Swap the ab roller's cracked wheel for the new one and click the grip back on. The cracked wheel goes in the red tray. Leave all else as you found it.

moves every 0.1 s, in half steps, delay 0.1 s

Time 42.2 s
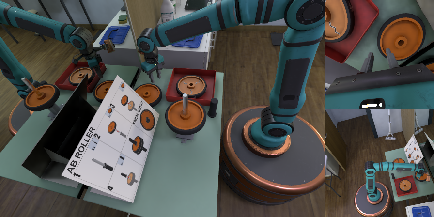C552 R470658425500600499425499434036

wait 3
R501498498
R500500497
hold
R501498498
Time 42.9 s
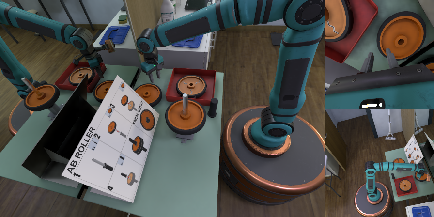C552 R469658426500600500424500435036

hold
hold
hold
R501510498
R503522500
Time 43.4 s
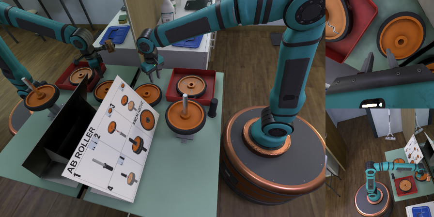C552 R469658426500600500424500435036

R502544501
R502560501
R502564501
R503554500
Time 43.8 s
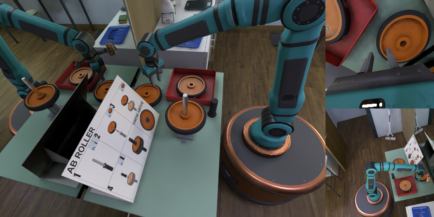C552 R469665426500600500424500435036

R503536500
R503522500
hold
hold
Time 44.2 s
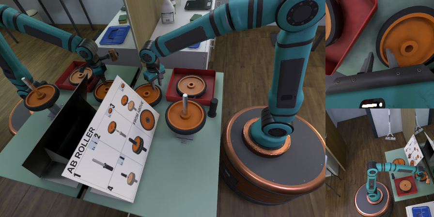C552 R469673426500600500424500435036

hold
R501498498500500500464
hold
hold
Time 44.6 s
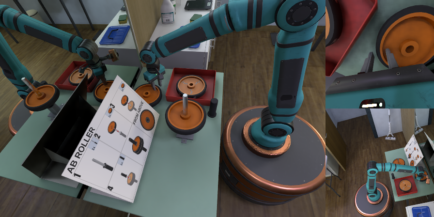C552 R469673426500600500424500435023

hold
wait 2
R500482500
R500462500
R501426498
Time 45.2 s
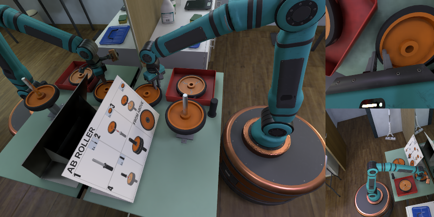C552 R469673426500600500424500435016

R503396500
R503374500
R503364500
R501364498
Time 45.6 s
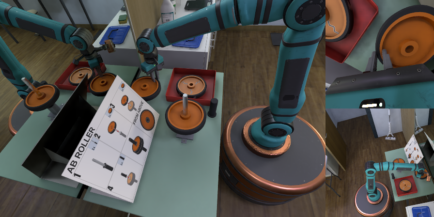C552 R469658426500600500424500435016

R501364498
R503364497
R505366494
R514368483500496500500
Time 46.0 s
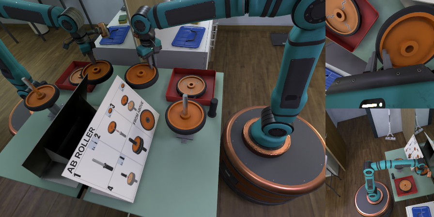C552 R469635426500600500424500435016

R523372473500492500500
R538382453499488502500
R550398438499484501500
R563418422499480501500
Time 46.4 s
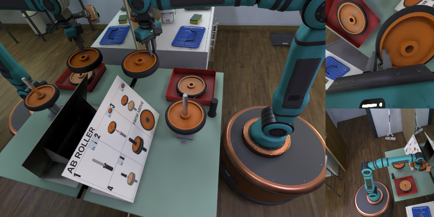C552 R474611420500600500427500431016

R571434410500476500500
R576450403500474500500
R578460399497474500500
R581470398497474500500
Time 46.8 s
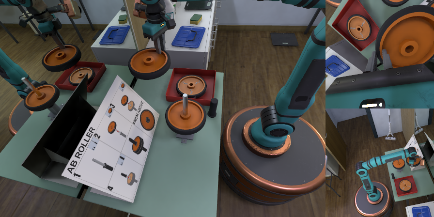C552 R486601405500600501438501421016

R582474396497474500500
R584482397498472501500
R583486396498472501500
R579498401498474501500
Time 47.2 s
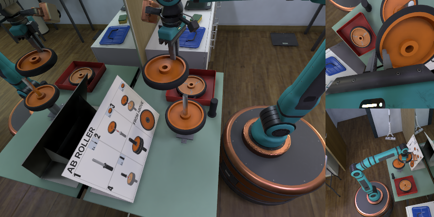C552 R499597387500600501452501412016

R572508409497476499500
R551526435497484499500
R531540462
R513540484498496501500
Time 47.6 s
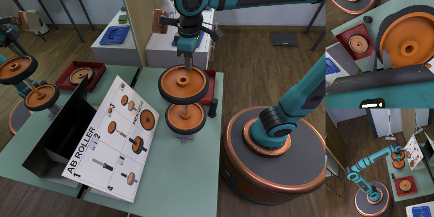C552 R511599373500600501464501407016

R506528493
hold
R502502499
hold
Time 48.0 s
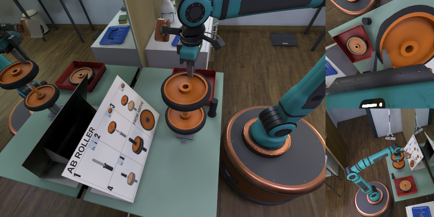C552 R511604372500600501465501406016

R502498499498500501500
hold
R502498499
R503504501
R501510502498500501500
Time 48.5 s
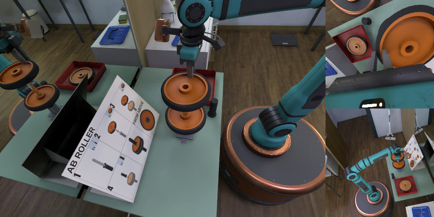C552 R511604372500600501465501406016

R503516501
R502522499
R502536499
R502552499
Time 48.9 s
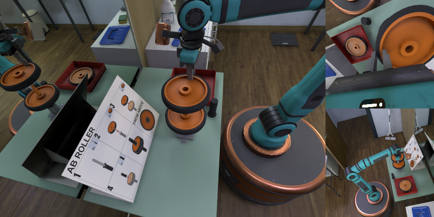C552 R511608372500600500465500406016

R502568499498500501500
R502576499
R502580499
R503580501
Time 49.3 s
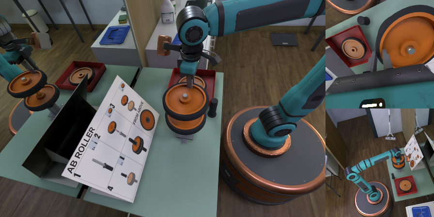C552 R511618372500600500465500406016

R503572501
R503560501
R502540499
R502524499
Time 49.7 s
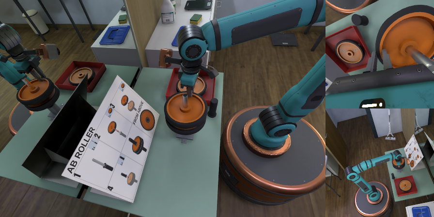C552 R511632372500600500465500406016

hold
hold
hold
R502498499500500500539
hold
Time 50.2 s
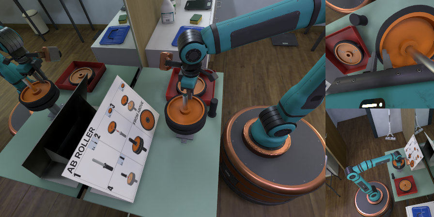C552 R511635372500600500465500406016

hold
hold
hold
hold
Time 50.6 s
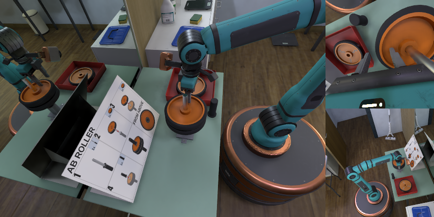C552 R511635372500600500465500406055

R503496501
R503484501
R504472500500502500500
R511462502500508500500
R522460502500516500500
R537462507500526500500
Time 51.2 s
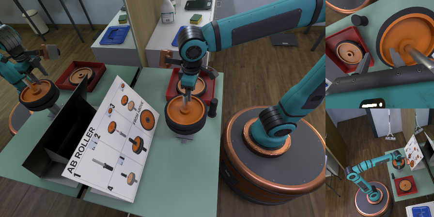C552 R512632372500600500463500407055

R550466509500536500500
R558474510500542500500
R560480510500546500500
R560490509500546500500
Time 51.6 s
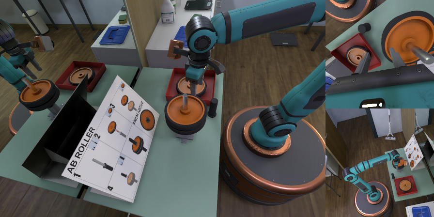C552 R519626373500600500446500416055

R560498510500546500500
R562510510500544500500
R561524510500544500500
R559552509500542500500
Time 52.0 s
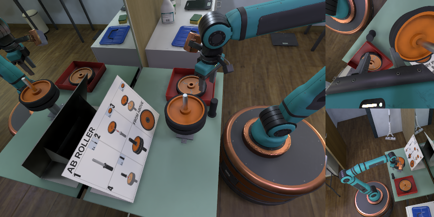C552 R528625375500600500428499431055

R554576509500540500500
R539586507501528498500
R523580504501518498500
R511558501
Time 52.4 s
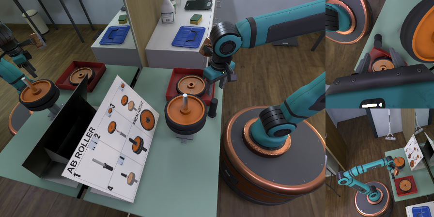C552 R538637377499600499412499453055

R504536500
hold
hold
R503500499
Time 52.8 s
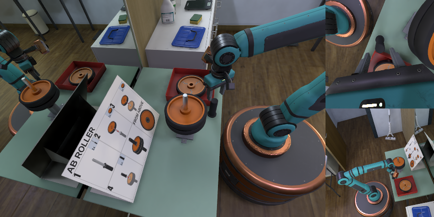C552 R539645377500600500410500456055

hold
hold
R501514498
R501532498
R501562498
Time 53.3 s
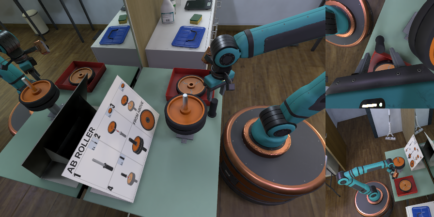C552 R539647377500600500410500456055

R500584500
R500590500
R500580500
R503554499
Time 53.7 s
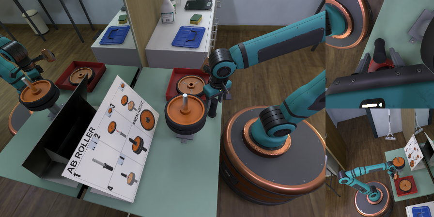C552 R539661377500600500410500456055

R503532499
R503514499
hold
hold
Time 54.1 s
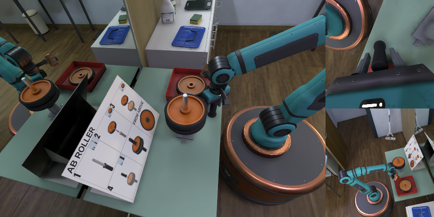C552 R539666377500600500410500456055

hold
R502498501500500500460
R502498501500500500460
R503498499500500500460
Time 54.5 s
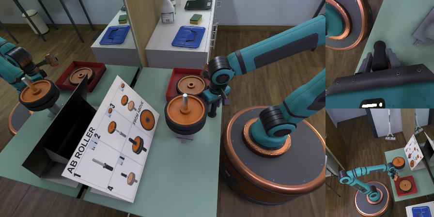C552 R539667377500600500410500456033

R501498498499500502490
R501498498499500502490
R501498498500500500490
hold
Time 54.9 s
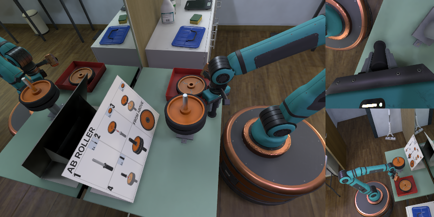C552 R539667377500600499410499456032

hold
R502498501
hold
hold
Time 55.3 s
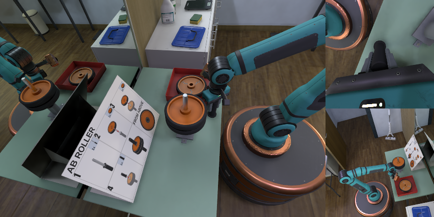C552 R539667377500600500410500456032

hold
R503482499
R503462499
R501428498
R499398497500498500500
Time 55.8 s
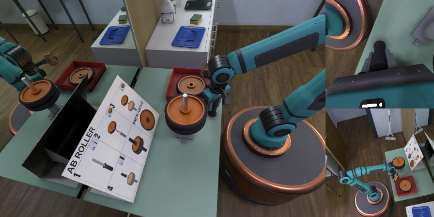C552 R539665377500600500410500456032

R497378496500496500500
R495372496500496500500
R496388496500496500500
R497410496
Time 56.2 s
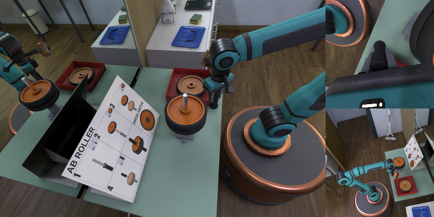C552 R539646376500600500411500454032

R499444497500498500500
R499468497
hold
hold
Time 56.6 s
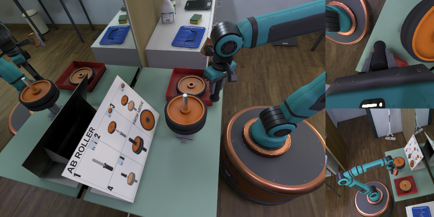C552 R538634376500600500412500453032

hold
R496484495500496500500
R489464492500492500500
R475430482500482500500
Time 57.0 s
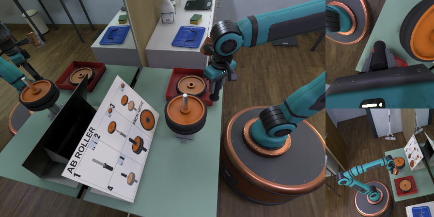C552 R537632376500600500412500452032

R463402475500476500500
R453384466500468500500
R444378462500466500500
R439380458500462500500
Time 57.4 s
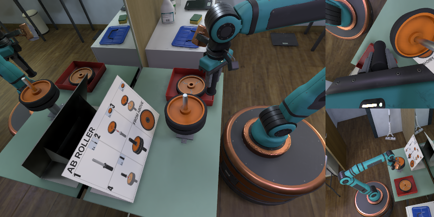C552 R531616371500600500420500440032

R433388455498458499500
R430402452498456499500
R429420452499454501500
R428444451498454501500
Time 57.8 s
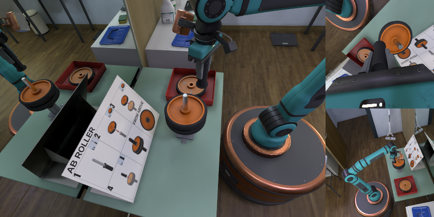C552 R519598364500600500438500422032

R431470452498456501500
R439500458500462500500
R452522467500470500500
R473528482498482501500
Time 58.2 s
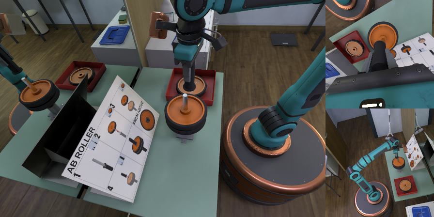C552 R507593356500600500459500409032

R490524491
hold
R503504501
hold
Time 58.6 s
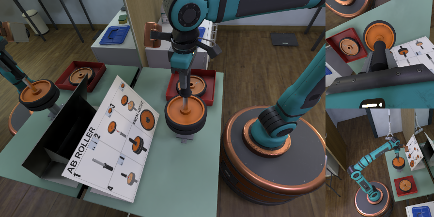C552 R505597354500600499464499407032

hold
hold
R502504499
R502512499
R502520499
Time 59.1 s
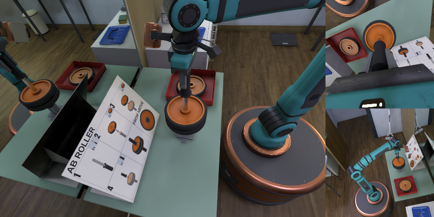C552 R504598354500600499464499407032

R503528501
R503544501
R503560501
R502576499
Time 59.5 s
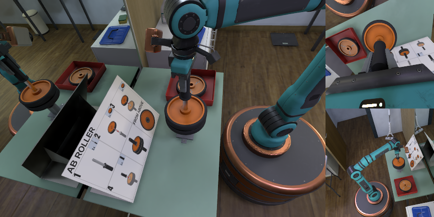C552 R504603354500600500464500407032

R502578499
R502566499
R504548500
R504532500
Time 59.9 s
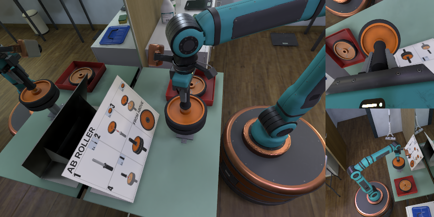C552 R504616354500600500464500407032

R503524501
R502520499
R502522499
hold
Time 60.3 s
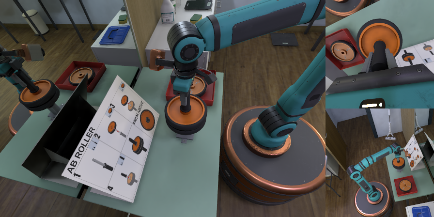C552 R505620354499600500464499407032

hold
R502512499
R502504499
R502498499
R504492499
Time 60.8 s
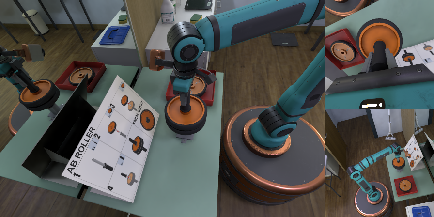C552 R504620354499600500464499407032

R504492499500498500500
hold
hold
hold
